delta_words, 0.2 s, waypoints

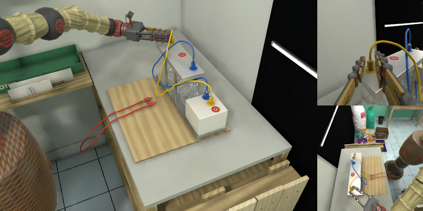R -3 675 1189, 96 5 -27, -27 3 -96, 25. Camera 1773, -4 68 73, 100 6 0

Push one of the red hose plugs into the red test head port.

R left 15 up 20 near 1 tipaway 4 cw 2 tipleft 4
